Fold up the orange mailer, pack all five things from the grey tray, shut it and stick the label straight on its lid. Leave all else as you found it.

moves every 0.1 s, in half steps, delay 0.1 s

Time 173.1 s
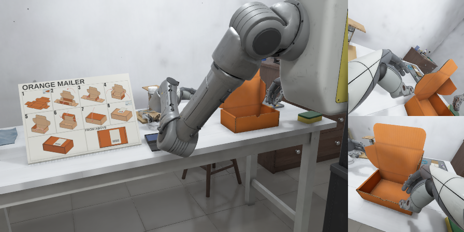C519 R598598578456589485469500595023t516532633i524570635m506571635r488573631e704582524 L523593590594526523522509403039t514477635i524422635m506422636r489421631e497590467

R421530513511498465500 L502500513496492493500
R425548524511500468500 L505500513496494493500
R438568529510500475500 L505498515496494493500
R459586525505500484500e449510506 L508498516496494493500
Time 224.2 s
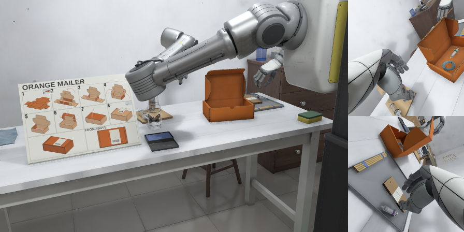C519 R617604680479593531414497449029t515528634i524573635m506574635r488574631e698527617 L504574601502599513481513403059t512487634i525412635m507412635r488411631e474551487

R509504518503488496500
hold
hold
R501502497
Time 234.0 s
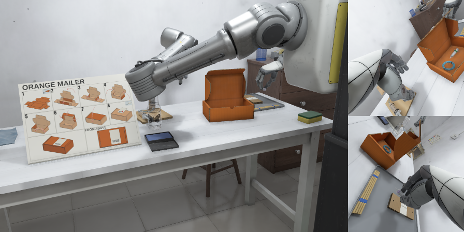C519 R612601658482595525402484490005t517540634i525563636m506560636r488554632e712511614 L504574600503599513481514403059t512487634i525412635m507412635r488411631e474551487

R491494464496516506500t500516494
R485490456496524506500t500516495
R482486446496534506500t500516495
R481484440495538507500t500516495
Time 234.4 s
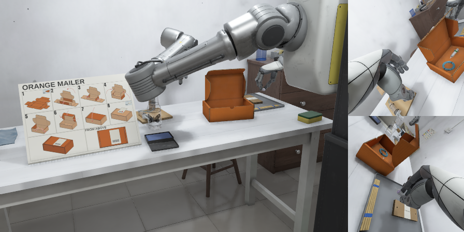C519 R609600651483596524402482502005t517540634i525562636m506560636r488554632e719525609 L504574601503599513481514403059t512487634i525412635m507412635r488411631e474551488

R481486440495538507500t500516494
R479490441495540507500t500516494
R479494441496540506500t500516494
R481496440496538506500t500516494
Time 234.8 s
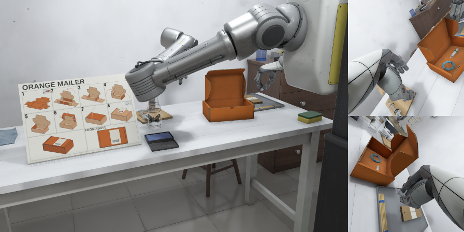C519 R605597638485596524407478530005t517540634i525562636m507560636r488554632e722546601 L504574600503599513481514403059t512487634i525412635m507412635r488411631e474551488

R480496438495538507500t500516494
R480496438495540507500t500516494
R480496438494540505500t500516495
R480496438494538505500t500516495
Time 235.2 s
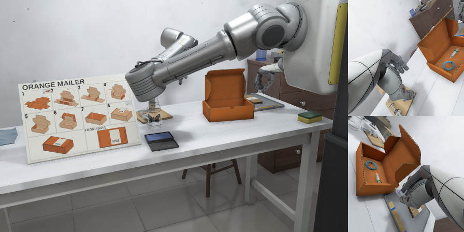C519 R599595624486596524423474559005t517540634i525562636m507560636r488554632e712568593 L504574600503599513481513403059t512487634i525412635m507412635r488411631e474551488

R480496438496538504500t500516495
R480498438495538503500t500516494
R478498439493538504500t500516494
R471498443493538504500t500516494
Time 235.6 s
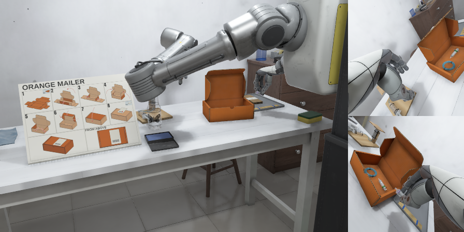C519 R595594612488596524441473576005t517540634i525562636m507560636r488554632e701580588 L504574600502599513481513403059t512487634i525412635m507412635r488411631e474551488

R460498453495540503500t500516494
R433500473498538501500t499516494
R408502495502536499500t499516494e356512481
R397506514504534498500t499516494m500495498e362486498
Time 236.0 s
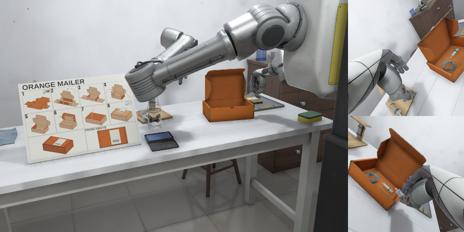C519 R583594603491597524468474591005t517540634i525562636m507560636r488554632e669591580 L504574600502599513481513403059t512487634i525412635m507412635r488411631e474551488

R404512531506530499500t499516494e385476507
R436532555504520500500t499516495e438482511
R473552570500510500500t499516494
R499566561485502496500t499516494
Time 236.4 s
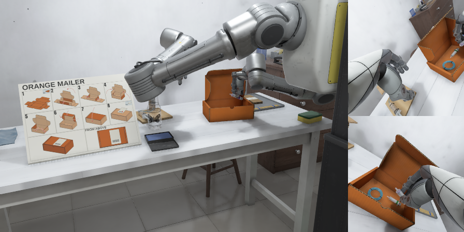C519 R565599612496596528486471595005t517540634i525562636m507560636r488554632e654587582 L503574600503599513481514403059t512487634i525412635m507412635r488411631e474551488

R510572538471500492500t499516494
R510558515470500484500t499515494
R504540500472500476500t499515494e470488506
R501526493474500471500t499515494e457480508
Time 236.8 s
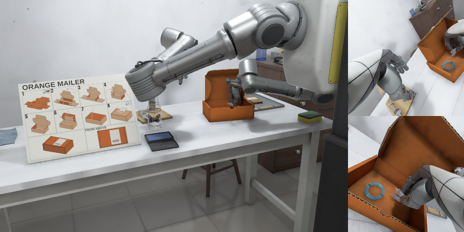C519 R566611618503599513485488598005t517540634i525562636m507560636r488554632e654587581 L504574600502599513481513403059t512487634i525412635m507412635r488411631e474551488

R500520491478500469500t499516495e449478506
R499518489478500469500t499516495
R499520489480500470500t499516495
R500522491488500481500t499516494
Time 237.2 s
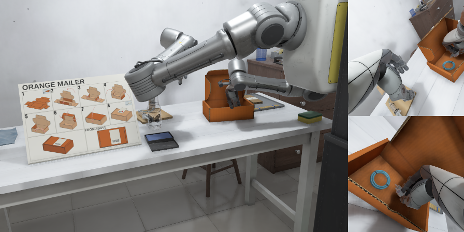C519 R567617616528596493485511598005t517540634i525562636m507560636r488554632e642582582 L504574600502599513481513403059t512487634i525412635m507412635r488411631e474551488

R503522496t499513495i498490496
R504514498t498511496i498491497m500496498
Rt498512496
Rt499515495
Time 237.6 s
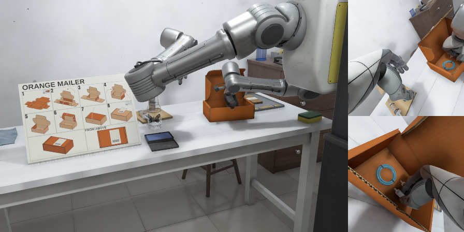C519 R567621615533594490486515598006t517539634i525562636m507559635r488554632e640582582 L504574600502599513481514403059t512487634i525412635m507412635r488411631e474551488

Rt499516494i499491496m499496498
Rt499513496i499493498
Rt500504499i500497499m500499500
Rt500499500i499500500m501500500
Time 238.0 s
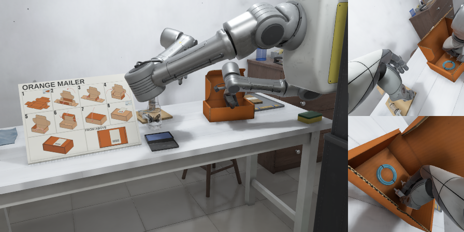C519 R566621615533594490486515598006t517539634i525562636m506559635r488554632e640582582 L504574600503599513481514403059t512487634i525412635m507412635r488411631e474551488

Rt500499500i500501500m501501500r500501500
Rm500502500r500502500
Rt500499500i500502500m500502500r500502500
Rt500498499i500504500m500504500r500504500
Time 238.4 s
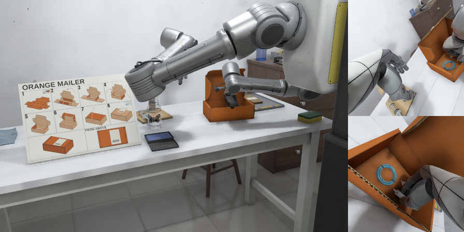C519 R567621615533594490486515598008t516537634i525562636m507560635r488555631e641582582 L504574600503599513481514403059t512487634i525412635m507412635r488411631e474551488

Rt499494499i500509500m500508500r500508500
Rt499493500i500512500m500509500r500512500
Rt499496501i500511500m499507501r500512500
Ri500509500m499504500
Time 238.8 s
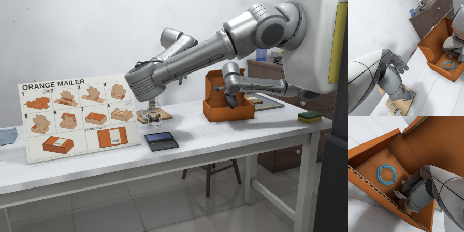C519 R567621615533594490486515598021t515531634i524568635m507568635r488564631e641582582 L504574600503599513481514403059t512487634i525412635m507412635r488411631e474551488

Ri501506500m500501500
Ri501504501
hold
Ri501502501
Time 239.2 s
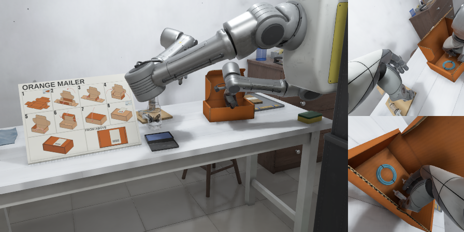C519 R567621615533594490486515598026t515530635i525573635m507571635r488572631e641582582 L504574600503599513481514403059t512487634i525412635m507412635r488411631e474551488

Ri501502501
Ri501501501
hold
Ri501501501
R502496499499500503500t500498499i501503501m500502500r500502500
R504476503506500512500t499495499i501507501m500505500r500506500
R505456506516500523500t499492500i500510500m500508500r500509500
R506458508520500530500t498490500i499508499m500510500r500510500
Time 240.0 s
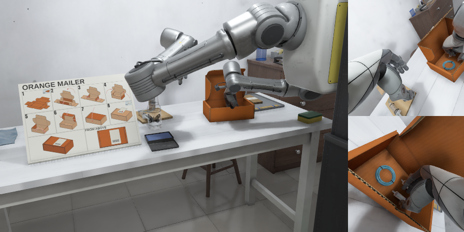C519 R566618616527596494485510598034t515527634i526578636m507575635r488576631e644583582 L504574600503599513481514403059t512487634i525412635m507412635r488411631e474551488

R506472508520500530500t498489500i499507499m500511500r500510500
R505480506523500529500t498489500i500508500m500511500r500510500e547512503
R503476505525500528500t498489500i500510500m500511500r500511500
R499458494530498523500t499491500i500508500m500509500r500509500
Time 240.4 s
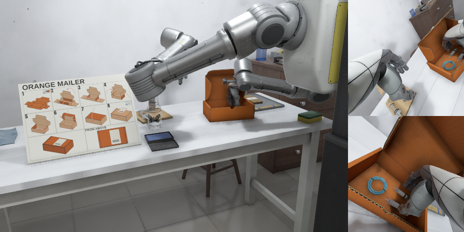C519 R566612618508599508485493599056t513515634i525587635m507587635r488587632e652586582 L504574600503599513481514403059t512487634i525412635m507412635r488411631e474551488

R498440479532498515500i500505500
R503430452521498507500
R514432430510496502500e490502494
R547452434500488500500e529506499
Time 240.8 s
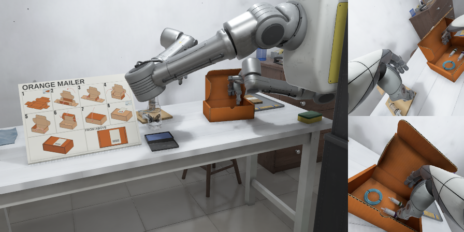C519 R566601614496596527485472595073t511506634i525595635m507596635r488596632e655587582 L504574600503599513481514403059t512487634i525412635m507412635r488411631e474551488

R583476451495478498500e579510505
R605490472494472496500e619506509
R607498491494468496500e636492512
R585502518493464495500e631474524
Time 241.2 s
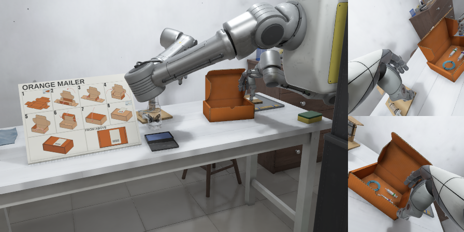C519 R583594603492597525469474591073t511506634i525596635m507596635r488596632e678588583 L504574600503599513481514403059t512487634i525412635m507412635r488411631e474551488

R556504544495462494500e614456534
R530502563496462493500
R518502576496462493500
R512502581496462496500
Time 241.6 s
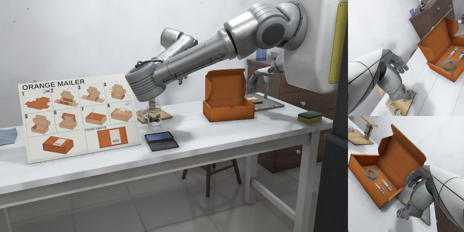C519 R593595611490598520447478582073t511506634i525596635m507596635r488596632e694580589 L504574600503599513481514403059t512487634i525412635m507412635r488411631e474551487

R512502581496462496500
R512500581497462495500
R512500581497462495500e535418543
R512502581496462496500
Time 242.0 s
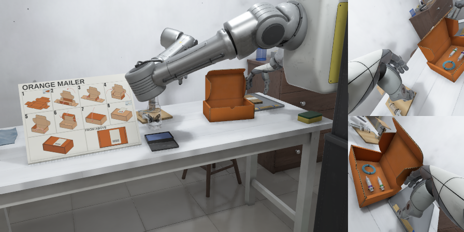C519 R595596630491599514422485561073t511506634i525596635m507596635r488596632e707561600 L504574600502599513481514403059t512487634i525412635m507412635r488411631e474551487

R512504581496462496500
R512506581496462497500
R510510582496462497500
R510512582497464495500
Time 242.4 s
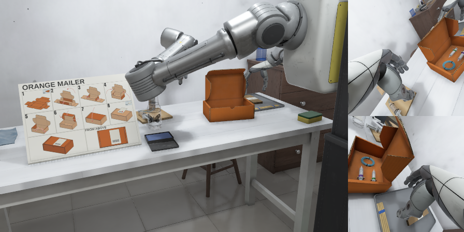C519 R597598647492599508408490537073t511506634i525596635m507596635r488596632e708544608 L504574600502599513481514403059t512487634i525412635m507412635r488411631e474551487

R510512582497464495500
R511512584497464495500
R510512582497464495500
R508512579496462493500
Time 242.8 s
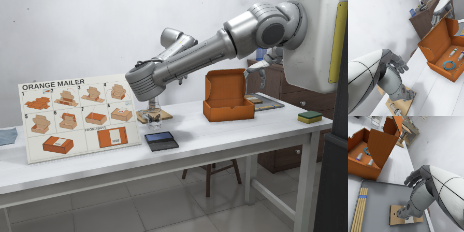C519 R599602665495600504401495511073t511506634i525596635m507596635r488596632e696534616 L504574600502599513481513403059t512487634i525412635m507412635r488411631e474551487

R507512575496464493500
R505510558500470496500
R506508542500478496500
R506504539500482496500
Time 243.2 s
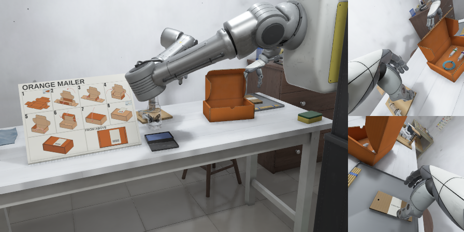C519 R600605679497600501401498489073t511506634i525596635m507596635r488596632e680535618 L504574601502599513481513403059t512487634i525412635m507412635r488411631e474551487

R506504538500484496500
R505504518500488496500
hold
R504498496
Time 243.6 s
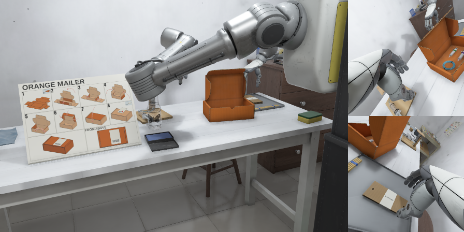C519 R601606686499600499403499476073t511506634i525596635m507596635r488596632e657533618 L504574601503599513481513403059t512487634i525412635m507412635r488411631e474551487

hold
hold
hold
hold
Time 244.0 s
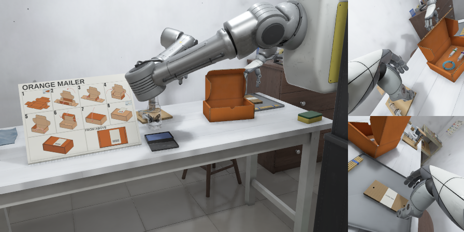C519 R601606687500600500403500476073t511506634i525596635m507596635r488596632e656533618 L504574600502599513481514403059t512487634i525412635m507412635r488411631e474551487

R507514483508500503500
R510530470515500504500
R516544465516500505500
R512552470514500506500
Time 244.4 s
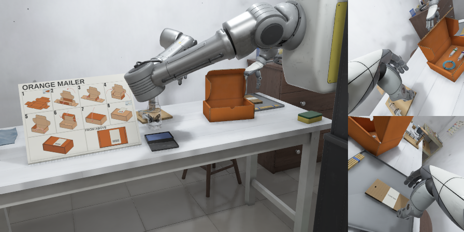C519 R602611683500600507403501476073t511506634i525596635m507596635r488596632e674538618 L504574600503599513481514403059t512487634i525412635m507412635r488411631e474551487

R507556479512500505500
R504544489
R503526496
R502510499
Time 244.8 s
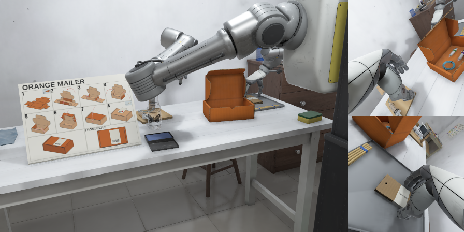C519 R603621680497599513403500476073t511506634i525596635m507596635r488596632e678544616 L504574600503599513481514403059t512487634i525412635m507412635r488411631e474551487

hold
hold
hold
Rt500503500i500497500m500497500r500498500
Rt501505500i500495500m500495500r500495500
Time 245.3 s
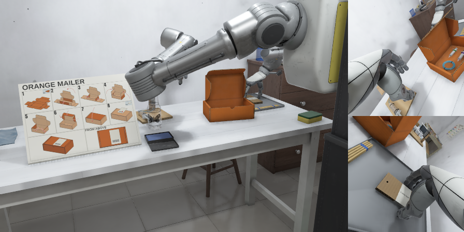C519 R603622681496599513403500476073t511506634i525596635m507596635r488596632e677544616 L504574600503599513481514403059t512487634i525412635m507412635r488411631e474551487

Ri500495500m500495500
Rt501504500i500495500m500495500r500495500
Rt501504500i500494500m500495500r500495500
Rt501504500m500495500r500495500
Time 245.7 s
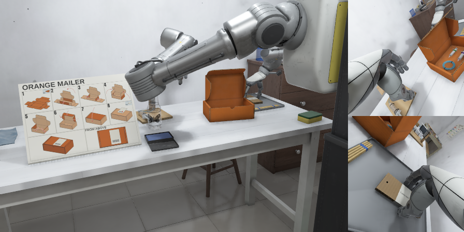C519 R603622681496599513403499476062t512512634i525592635m507589635r488589632e677544616 L504574600503599513481514403059t512487634i525412635m507412635r488411631e474551487

Rt501504500i500494500m500495500r500495500
Rt501504500i500495500m500495500r500495500
Rt500499500i500495500m500499500r500495500
Ri500495500r500495500
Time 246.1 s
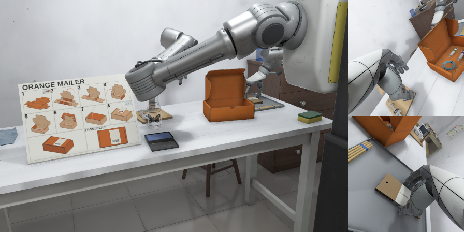C519 R603622681496599513403499476056t513515634i525588635m507585636r488583632e677544616 L504574600503599513481514403059t512487634i525412635m507412635r488411631e474551487

Ri500495500r500495500
Ri500495500r500494500
Ri500495500r501500500
Ri500495500
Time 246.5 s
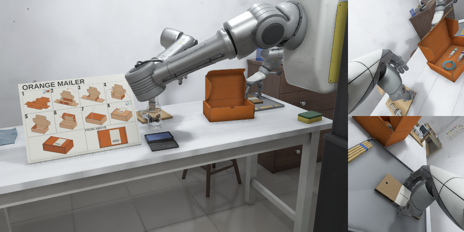C519 R603622681496599513403499476056t512513634i525585635m507585635r488579632e677544616 L504574600503599513481514403059t512487634i525412635m507412635r488411631e474551487

Ri500495500
Ri500495500
Rt500504500i500499500m500499500r500499500
Rt501511499i500496499m500497499r499498499
Rt501517498i499492499m500495499r500497499
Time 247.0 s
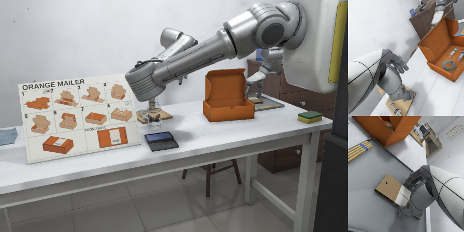C519 R603622681496599513403499477054t512513634i525583635m507584635r489580632e677544616 L504574600503599513481514403059t512487634i525412635m507412635r488411631e474551487

Rt501518498i499490499
Rt501518498i499488499m499494499
Rt501518498
Rt501518498r500498500
Rt501518497m500494499
Rt501518497
Rt500518497
Rt500518498
Rt500518498
Rt500518498
R503496496t500518497
R503484496t500518497
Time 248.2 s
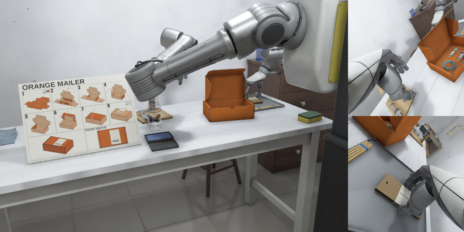C519 R603622681496599513403499476051t513516634i525583636m506583635r489579631e677544616 L504574600503599513481514403059t512487634i525412635m507412635r488411631e474551487

R502458490500502500500t500518497
R503424474501508502500t500518497
R503416458502516504500t500518497r500499500
R501440439500526504500t500518497
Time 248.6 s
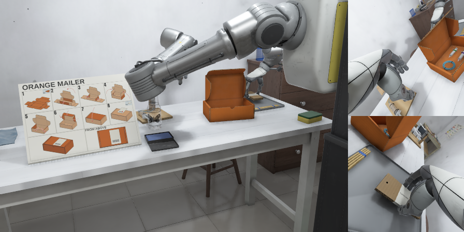C519 R603611677497599514402499481051t513516634i525583636m507583636r489578631e690538616 L504574601503599513481513403059t512487634i525412635m507412635r488411631e474551487

R497468428499534507500t499518497i499488498e575478489
R494484422498538510500t499518497e571496480
R494486422499538512500t499518497
R493486420498536510500t499518497
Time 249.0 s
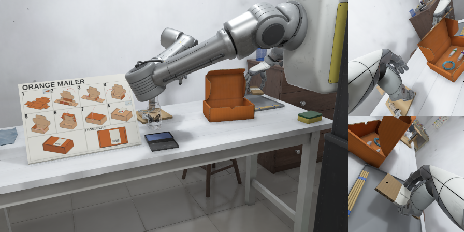C519 R602604663496599515400495506051t513516634i525583636m507583636r489578631e705537612 L504574600503599513481513403059t512487634i525412635m507412635r488411631e474551487

R493486420498536510500t499518497
R493486423498538510500t499518497
R492486426500538509500t499518497
R492486426500538509500t499518497
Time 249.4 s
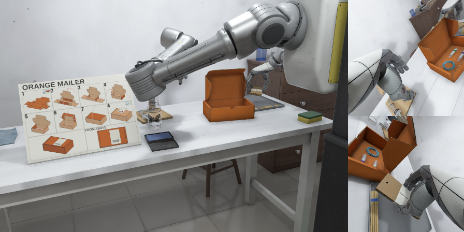C519 R600601646493599516406488533051t513516634i525582636m507583636r489578631e712551604 L504574600503599513481514403059t512487634i525412635m507412635r488411631e474551487

R493486425500538509500t499518497
R493488425500538509500t499518497
R491488424500538509500t499518497
R487490426501538506500t498518497
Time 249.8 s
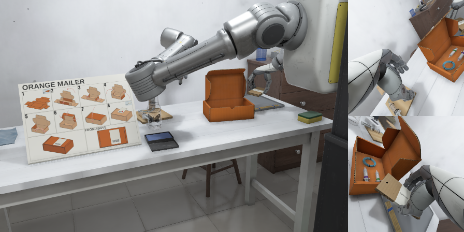C519 R598598632491598518418482555051t513516634i525582636m507583636r489578631e711563597 L504574600503599513481514403059t512487634i525412635m507412635r488411631e474551487

R487492426501538506500t498518497
R485492425499538507500t498518497
R484492423499540507500t498518497e425566462
R480494425500540504500t498518497
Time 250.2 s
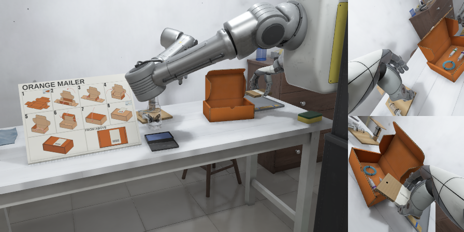C519 R595595614489597520441477577051t513516634i525582636m507583636r489578631e697582586 L504574600503599513481513403059t512487634i525412635m507412635r488411631e474551488

R468494436500538504500t498518497
R439498455501536502500t498518497
R412500477503534501500t498518497e354522482
R394500495502532499500t498518497e351502490
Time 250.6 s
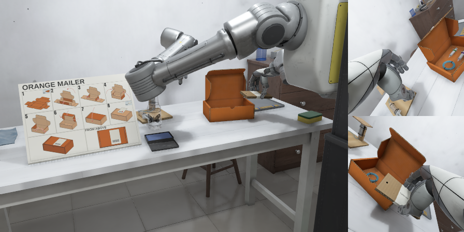C519 R585594603490597524465474590051t513516634i525582636m507583636r489578631e672591579 L504574600502599513481513403059t512487634i525412635m507412635r488411631e474551488

R395502513504528500500t498518497e366490492
R404512533507522501500t498518497e395482497
R427530550504516500500t497518497e432482503
R458554564496508500500t497518497e473488505
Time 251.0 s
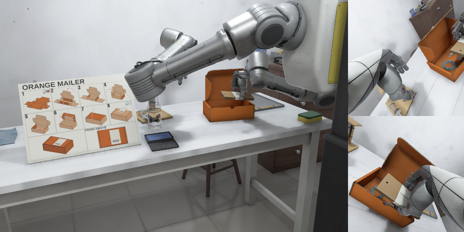C519 R563596608495596528484471594051t513515634i525582636m507583636r489578631e650588579 L504574600503599513481514403059t512487634i525412635m507412635r488411631e474551488

R483570560485502496500t497518497e496494504
R497568538476500492500t497518497e492496502
R499554516470500486500t497518497e478492500
R496538502470502477500t497518497
